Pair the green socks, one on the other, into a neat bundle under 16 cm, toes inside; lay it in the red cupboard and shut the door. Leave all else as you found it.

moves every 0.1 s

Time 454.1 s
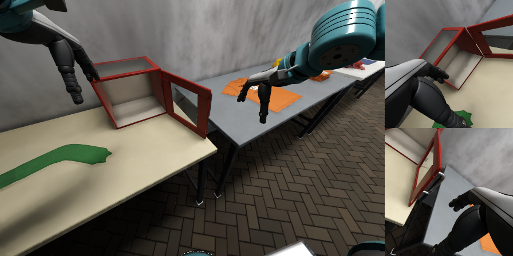C543 R546559330500600500473500596096t515488623i521606624m504606625e614498268 L439535318500600500527500404096t515512623i521394624m504394625e390513252 E485543

hold
E508499
E529498
E560495
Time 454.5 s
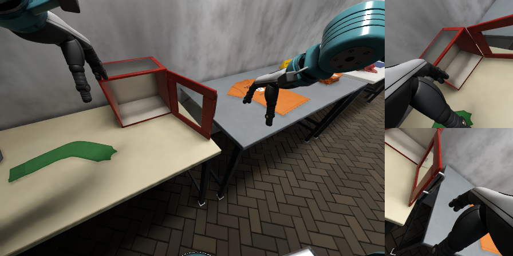C543 R553559327500600500480500598096t515488623i521606624m504606625e617498260 L445535322500600500520500402096t515512623i521394624m504394625e392513260 E489543

E592493
E619491
E638489
E646489
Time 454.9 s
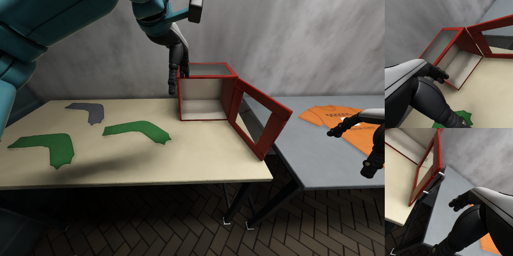C541 R592560295500600500524500597096t515488623i521606624m504606625e620499207 L491536336500600500476500403096t515512623i521394624m504394625e417514303 E514541

E643489
E630490
E606491
E574494
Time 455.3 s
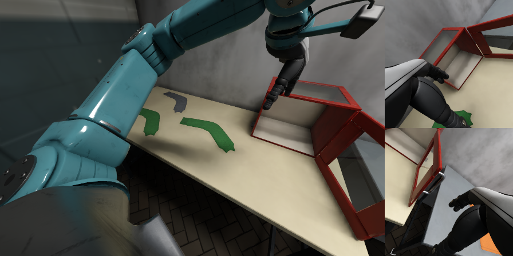C539 R615561232500600500574500568096t515488623i521606624m504606625e590500143 L554537322500600500426500432096t515512623i521394624m504394625e474515336 E548538

hold
hold
hold
hold
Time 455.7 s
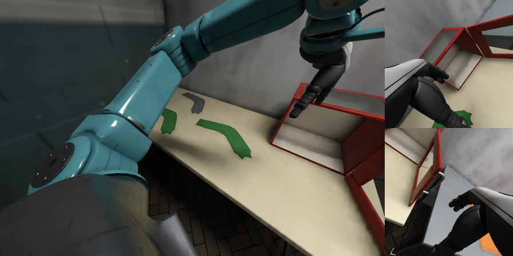C538 R615561216500600500582500557096t515488623i521606624m504606625e578500132 L567537314500600500418500443096t515512623i521394624m504394625e490515338 E556538

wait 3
E495501
E476505
E446511
E413517
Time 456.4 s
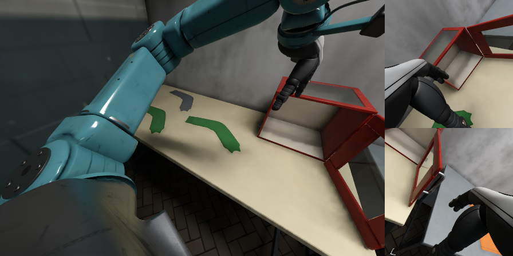C540 R615561232500600500574500567096t515488623i521606624m504606625e590500143 L554536322500600500426500433096t515512623i521394624m504394625e474514336 E548539

E385522
E369525
E367526
E379524
